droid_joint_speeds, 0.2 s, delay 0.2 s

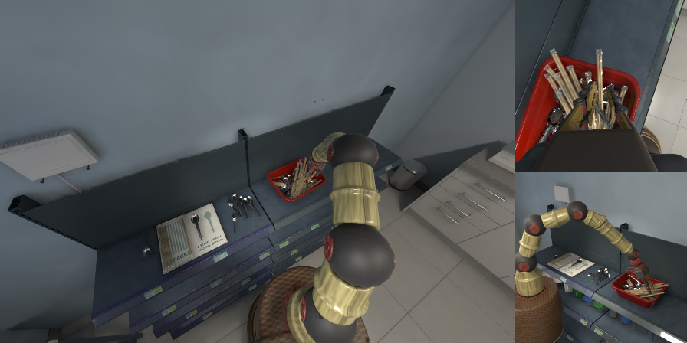R joints 23 23 42 73 -25 19 51, 689 -324 127, 31 -29 -90, -78 -62 -7, 23. Torso joints 447. Base. Camera 57 172 957, 65 -13 -75, -20 -98 0

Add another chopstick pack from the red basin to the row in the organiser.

[0.09, 0.19, -0.12, 0.01, 0.56, -0.16, -0.58, 0.82, 0.000, 0.000, 0.000, 0.00]
